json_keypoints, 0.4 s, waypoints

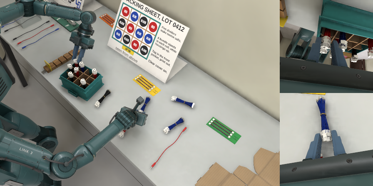R 621 -54 24, 44 56 -71, 79 -62 0, 24. L 389 275 114, -44 -38 -81, 66 -75 0, 24. Base. Camera 432 -788 1132, 16 60 -78, 97 -25 0
{"right": {"points": [568.1, -120.2, 108.3, 603.8, -40.1, 23.5, 638.3, -67.1, 23.7]}, "left": {"points": [441.6, 320.8, 211.5, 403.0, 258.6, 114.0, 374.2, 291.6, 114.2]}, "base": [0.0, 0.0, 0.000]}

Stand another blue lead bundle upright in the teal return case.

{"right": {"points": [568.3, -120.4, 107.7, 607.8, -43.5, 22.9, 634.4, -64.4, 23.0]}, "left": {"points": [441.4, 320.6, 212.0, 408.8, 252.4, 114.2, 369.8, 297.0, 114.1]}, "base": [0.0, -0.1, 0.000]}
